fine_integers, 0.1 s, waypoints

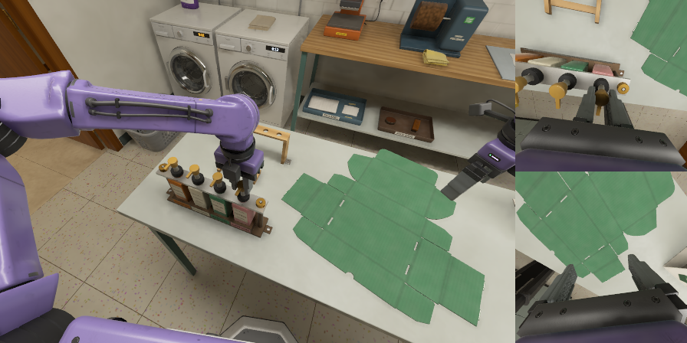R 463 -401 258, 1 0 -100, 55 -84 0, 94. L 436 91 196, 1 -1 -100, -29 -96 0, 24. Base. Camera 122 10 652, 62 8 -78, 13 -99 0
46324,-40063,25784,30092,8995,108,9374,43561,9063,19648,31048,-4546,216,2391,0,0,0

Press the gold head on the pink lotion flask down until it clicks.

46565,-40037,25688,30055,9182,94,9400,43593,9175,18467,31044,-4556,54,21,-8,0,-1
